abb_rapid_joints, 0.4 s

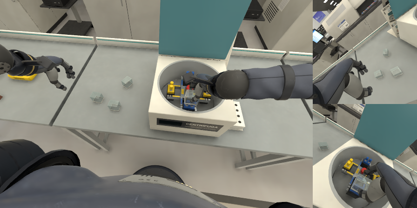R joints 102 38 -115 129 47 -64 104, 459 -66 226, -2 17 -99, 100 8 -1, 35, tips 15 22 124, 24 71 125, 7 72 125, -10 43 56, -22 42 51. L joints 118 109 -111 135 65 -70 38, 380 420 279, 0 0 -100, -99 -15 0, 44, tips 15 -17 124, 24 -76 126, 7 -76 125, -10 -40 66, -21 -39 59. Torso joints 749. Base. Camera 117 14 665, 51 11 -85, 21 -98 0
T_ROB_R: MoveAbsJ [102.4,37.9,-114.6,129.0,46.6,-64.1,104.4], vmax, fine, tool0;
T_ROB_R: g_MoveTo 34.6;
T_ROB_R: Set_thumb [15.2,21.8,124.0];
T_ROB_R: Set_index [23.6,71.4,125.2];
T_ROB_R: Set_middle [6.5,71.5,125.1];
T_ROB_R: Set_ring [-10.4,42.7,55.9];
T_ROB_R: Set_little [-22.0,41.7,50.9];
T_ROB_L: MoveAbsJ [117.7,108.9,-111.1,135.3,65.0,-70.0,38.5], vmax, fine, tool0;
T_ROB_L: g_MoveTo 43.5;
T_ROB_L: Set_thumb [14.6,-17.4,124.2];
T_ROB_L: Set_index [23.9,-75.9,125.6];
T_ROB_L: Set_middle [6.7,-75.9,125.2];
T_ROB_L: Set_ring [-9.9,-40.1,66.0];
T_ROB_L: Set_little [-21.4,-39.0,59.5];
Set_torso [748.8];
Set_base [0.0,0.0,0.0];

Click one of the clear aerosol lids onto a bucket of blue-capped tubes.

T_ROB_R: MoveAbsJ [100.6,37.6,-115.0,128.6,44.5,-64.4,105.6], vmax, fine, tool0;
T_ROB_R: g_MoveTo 19.8;
T_ROB_R: Set_thumb [16.2,41.7,118.9];
T_ROB_R: Set_index [22.4,60.8,123.0];
T_ROB_R: Set_middle [6.1,60.9,121.9];
T_ROB_R: Set_ring [-10.6,42.9,55.8];
T_ROB_R: Set_little [-21.3,40.9,51.6];
T_ROB_L: g_MoveTo 43.4;
T_ROB_L: Set_thumb [14.7,-17.5,124.2];
T_ROB_L: Set_index [23.9,-76.0,125.9];
T_ROB_L: Set_middle [6.6,-75.2,125.5];
T_ROB_L: Set_ring [-9.9,-40.1,65.7];
T_ROB_L: Set_little [-20.7,-39.2,59.0];
